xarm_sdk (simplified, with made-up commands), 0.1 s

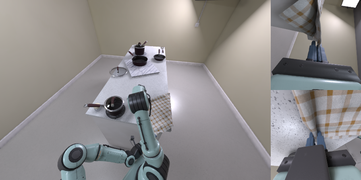R 334 -428 916, 5 20 -98, -96 27 0, 12. L 68 -330 925, -19 -98 -10, -2 -10 99, 5. Camera 10 -61 1623, 48 -54 -69, -75 -67 0
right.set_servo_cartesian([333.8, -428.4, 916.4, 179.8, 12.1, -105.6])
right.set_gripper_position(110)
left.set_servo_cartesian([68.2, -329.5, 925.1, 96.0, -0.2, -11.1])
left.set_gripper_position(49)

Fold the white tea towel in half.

right.set_servo_cartesian([324.6, -425.4, 914.4, 179.8, 12.2, -105.5])
right.set_gripper_position(56)
left.set_servo_cartesian([68.4, -329.7, 925.1, 96.0, -0.2, -11.1])
left.set_gripper_position(1)
